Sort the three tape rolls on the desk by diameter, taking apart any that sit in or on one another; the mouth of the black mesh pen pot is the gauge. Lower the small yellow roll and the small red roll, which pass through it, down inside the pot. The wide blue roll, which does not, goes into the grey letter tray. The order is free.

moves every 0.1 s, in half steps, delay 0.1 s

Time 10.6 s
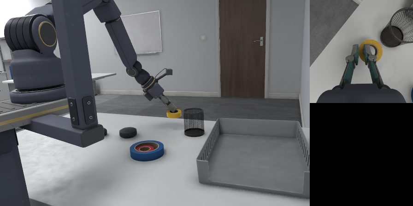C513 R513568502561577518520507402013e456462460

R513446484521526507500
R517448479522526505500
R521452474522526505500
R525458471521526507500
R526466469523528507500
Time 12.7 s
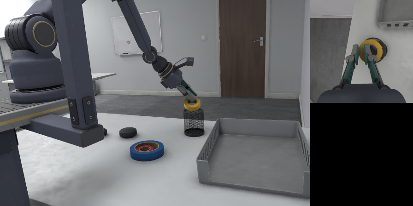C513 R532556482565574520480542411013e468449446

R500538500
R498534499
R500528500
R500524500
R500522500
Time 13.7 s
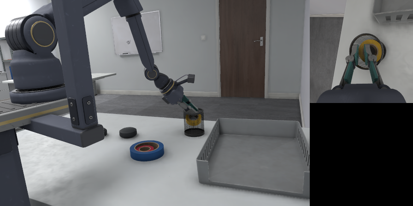C513 R532569482565573521481542411013e475459449

hold
hold
hold
hold
hold
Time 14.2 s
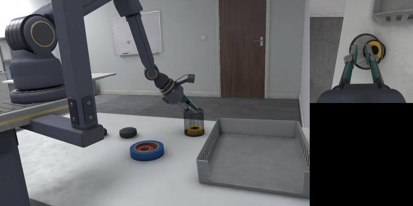C513 R532569482565573521481542411019e475459449

R496488498
R489474495500500500509
R476462490493494501500
R466460484485488500500
R451474473478482500500
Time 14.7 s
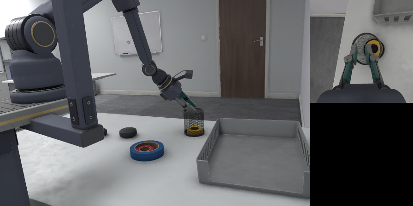C513 R529564481564574520483540410019e472454448

R437494463474480500500
R428510455471480501500
R425520452471480501500
R425524452472478499500e457502519
R422526453472478499500
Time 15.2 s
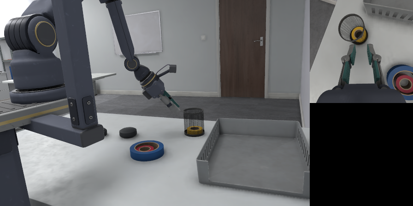C513 R512563471561578514500518402028e461447449

R421526450471480501500
R423528451471480501500
R428528455474480500500
R436526461476482501500
R454524470482488501500
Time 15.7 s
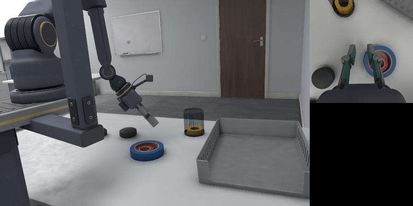C513 R491570458559580506520492402028e449450455

R471518481488492502500
R486510492
hold
R500500500500500500500
hold
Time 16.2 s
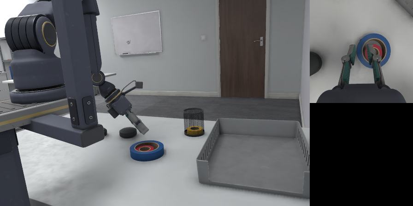C513 R484574453559581502527483405028e445453458

R500502500
R500512500
R500524500
R500532500
R500534500
R500528500
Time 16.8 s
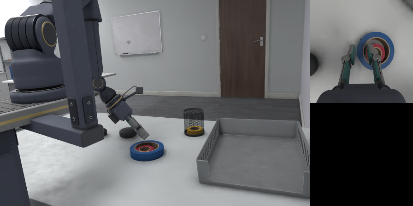C513 R484579453559581502527483405028e446458461

R499520502
R500510500
hold
R500500500
R500500500500500500472
hold
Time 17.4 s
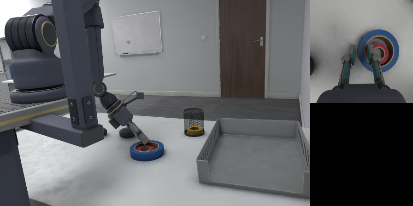C513 R484583453559581502527483405028e448463463

hold
hold
hold
hold
hold
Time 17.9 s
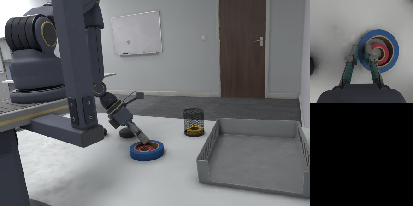C513 R484583453559581502527483405016e448463463

hold
hold
hold
R500486500
R500468500e484466487
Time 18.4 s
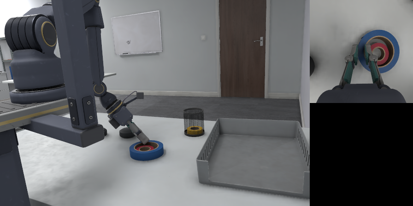C513 R484583453559581502527483405016e448463463

R503444499500504500500
R505426498498510499500
R524416490498516499500
R546418482500522500500
R572440473500522500500
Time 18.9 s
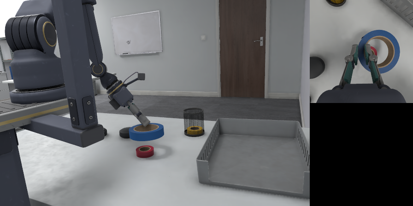C513 R487564452558581497519483403015e442447454

R590466466500520500500
R600484463499520497500
R600494461499518497500
R600500461500516500500e549518501
R600500461500516500500
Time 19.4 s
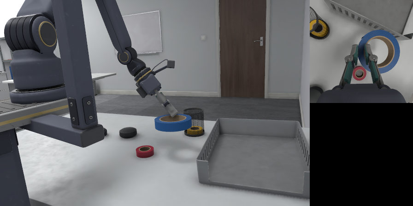C513 R512558442556581486500483402015e453441447

R602500462501518498500
R602498462501518498500
R600498463498516499500
R600500463498516499500
R600504463500516500500
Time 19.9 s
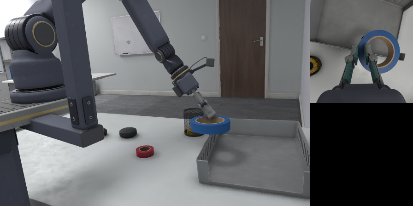C513 R540558431553581476484482403015e469447444

R600508463501516498500
R592516467501516498500
R579526472500514500500
R555528482500510500500
R531522489500506500500
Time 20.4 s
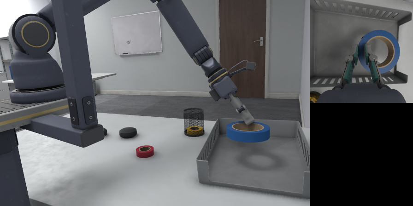C513 R565562422549581468469482407015e492455429

R512512496
hold
hold
R499500502
R500502500
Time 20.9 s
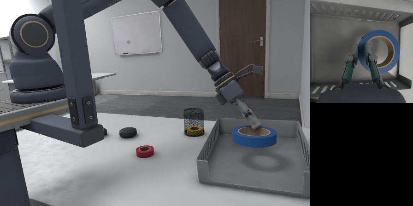C513 R567564421549581468467483407015e495459428

R500514500501500498500
R501530498503500497500
R501548498505500498500
R500558500505500498500
R500554500
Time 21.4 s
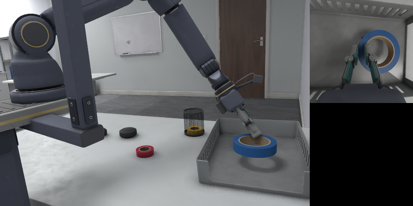C513 R567573421550581470467486407015e496464430

R500544500
R500530500
R498518499500500500512
R498510499
hold
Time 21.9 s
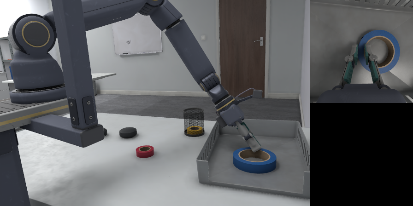C513 R567582421550581471467487407015e497473434

hold
hold
hold
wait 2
R500486500
R499470502500498500500
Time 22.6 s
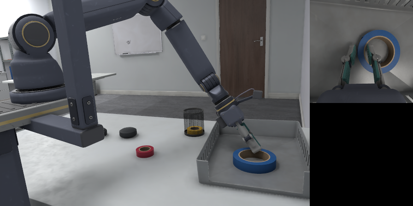C513 R567582421550581471467487407028e497474434

R492450503500492500500
R480434507500486500500
R453434513500482500500
R431450521500480500500
R417474524499480502500
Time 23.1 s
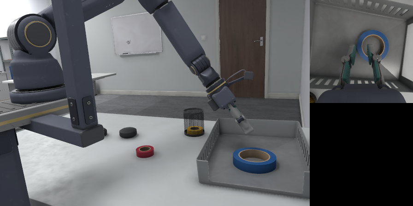C513 R560567423553581477478487403028e489460437

R414488525499484502500
R411494528498486499500e381540585
R406498528498484499500
R404500528500482500500
R403502529500484500500
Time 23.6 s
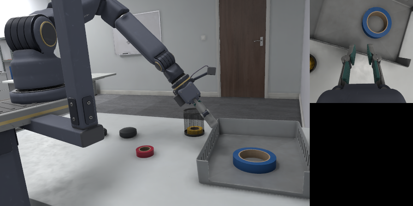C513 R535564431556582486495487401028e456467462

R403502529498484499500
R403502529497484501500
R403502529499482502500
R403504529499482502500
R403512529500482500500e399502482
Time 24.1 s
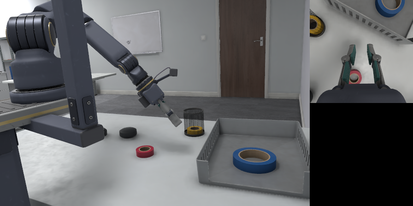C513 R509564439558581495511486402028e425471467

R405524530500482500500e412500477
R416534526499484502500e435504480
R431542521499484502500e466502488
R448540515499488502500e491500496
R468530510499492502500e500502500
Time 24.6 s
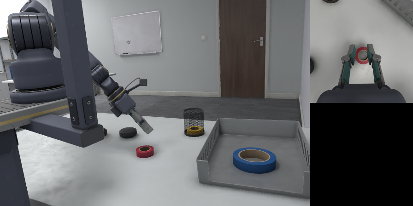C513 R486572446558581504526486405028e404473462

R485518505e504502502
Re506500502
hold
hold
R500512500
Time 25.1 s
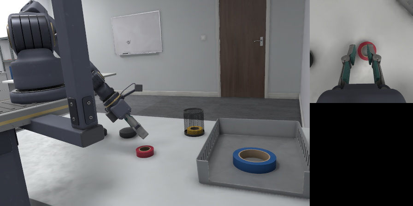C513 R483575446558582505528486405028e404473462

R500524500e505522509
R500532500e512528512
R500536500e514528512
R500530500e513524510
R500520500e510514506
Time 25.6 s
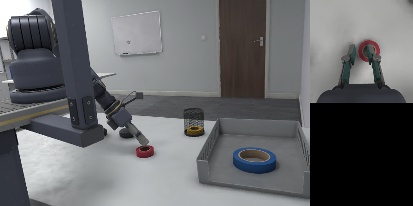C513 R483583447558582505528486405028e406479464

Re506506502
R500502500
R500500500500500500473
hold
hold
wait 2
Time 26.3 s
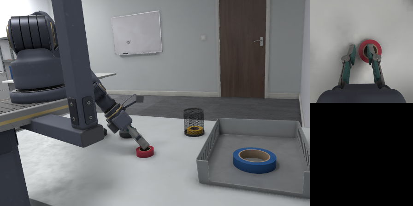C513 R483584446557582505528486405028e407481465

hold
hold
hold
hold
hold
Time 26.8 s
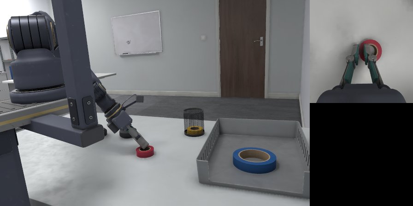C513 R483584447557582505528486405012e407481465

hold
hold
R500486500503502499500e511480500
R505470504506504500500e525454497
R517454516512512503500e547428496
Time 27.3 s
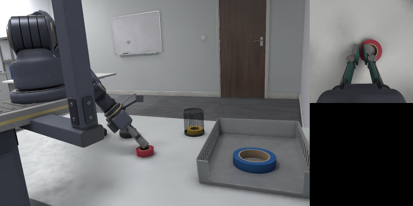C513 R483583446558581505528486405011e408479465

R532440528518518503500e559412488
R545434542523522501500e562412480
R555436551525524502500e556424475
R561438558525524502500
R562440558525524502500
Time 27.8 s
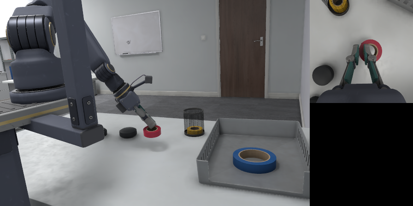C513 R493568455557582510511504401011e423458461

R564440559525524502500
R564442559525522502500
R561452556525522502500
R555464551523522503500
R542482539517516501500
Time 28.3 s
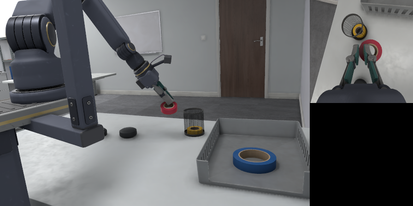C513 R510552471558580516489527404011e436445454

R528498527511510500500
R512504514506504500500
R503502503
hold
hold
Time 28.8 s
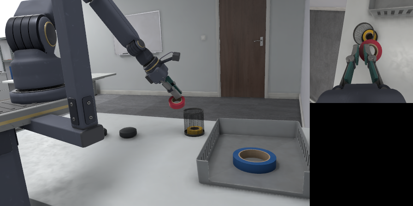C513 R517550477559579519480536409011e440446454

R514500504500502500500
R528500510502504501500
R548502514504504502500
R560504516506504500500
R557512515504506502500
